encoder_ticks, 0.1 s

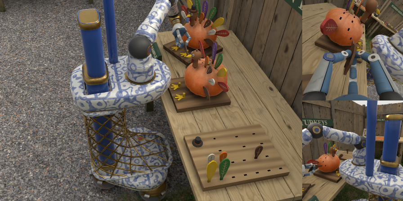R joints -52 64 10 73 -39 112 -106, 365 238 181, 1 -95 -31, -100 0 -4, 1, tips 0 -11 145, 5 5 144, -5 5 144. Torso joints 516. Base. Camera -174 -1303 1230, 16 72 -68, 98 -21 0
1460,2781,2162,2883,1607,3319,843,1,0,-11,145,5,5,144,-5,5,144,516,0,0,2048

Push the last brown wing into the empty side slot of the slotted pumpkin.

1449,2788,2117,2907,1621,3266,825,13,0,9,133,-16,-9,127,15,-9,127,514,0,0,2048
